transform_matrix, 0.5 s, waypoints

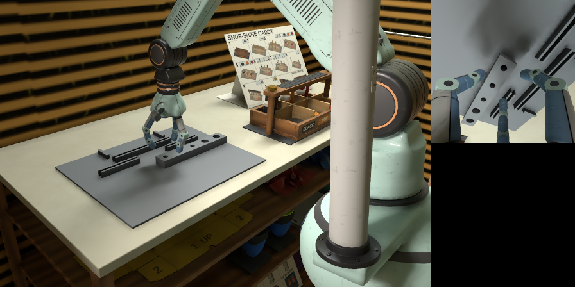R 508 57 63, 3 1 -100, 100 2 4, 70, tips 0 -43 147, 37 22 147, -37 21 147. Base. Camera -281 665 527, 64 -64 -43, -70 -71 2
matrix: -0.021 0.999 0.035 0.508 1.000 0.021 0.006 0.057 0.005 0.035 -0.999 0.063; gripper: 0.070; thumb: 0.000 -0.043 0.147; index: 0.037 0.022 0.147; middle: -0.037 0.021 0.147
base: 0.000 0.000 0.000

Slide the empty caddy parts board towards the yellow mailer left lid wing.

matrix: -0.019 0.999 0.036 0.508 1.000 0.019 0.009 0.059 0.008 0.036 -0.999 0.028
